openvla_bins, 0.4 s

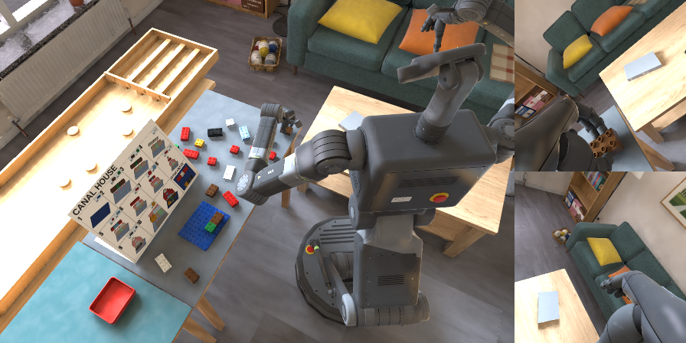R 578 -440 1173, 4 53 85, -5 -85 53, 96, tips 15 -12 123, 21 106 124, 4 106 125, -13 107 122, -28 104 102. L 125 -183 1496, 4 53 85, -49 75 -45, 26, tips 16 -28 123, 24 -68 125, 6 -68 124, -10 -41 63, -21 -39 57. Base. Camera 1207, -4 -53 -85

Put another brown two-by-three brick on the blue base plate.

128 128 128 128 128 128 255 128 128 128 128 128 128 128 128 128 128 128 128 128 128 128 92 158 79 127 108 96 28 128 127 128 127 130 128 128 129 128 128 128 125 128 128 127 128 128 128
